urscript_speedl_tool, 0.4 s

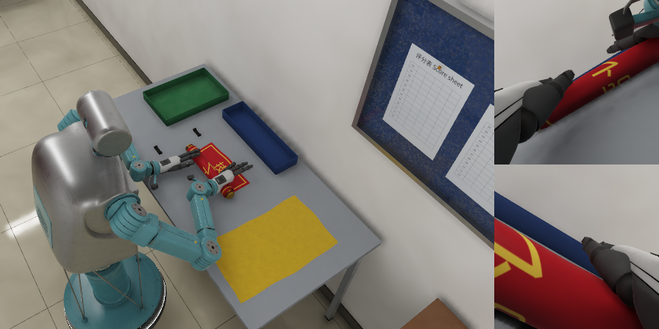R 12 1555 1203, 33 82 46, 76 -52 39, 29, tips 50 105 75, 27 144 97, 5 154 102. L -183 1564 1248, 58 80 17, -62 56 -55, 30, tips 56 -104 74, 26 -143 97, 4 -154 102. Base. Camera 2324, 4 77 64, 100 -5 0

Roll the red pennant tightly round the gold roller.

speedl(in_tool([0.010, -0.021, -0.061, -0.02, 0.01, 0.00]), a=5) # right
rq_move(181) # right
set_thumb([0.009, -0.002, 0.000]) # right
set_index([0.000, 0.000, 0.000]) # right
set_middle([0.000, 0.000, 0.000]) # right
speedl(in_tool([-0.005, 0.018, 0.020, 0.04, 0.01, 0.00]), a=5) # left
rq_move(177) # left
set_thumb([0.000, 0.000, 0.000]) # left
set_index([0.000, 0.000, -0.003]) # left
set_middle([0.000, 0.000, 0.000]) # left
set_base([0.000, 0.000, 0.000])
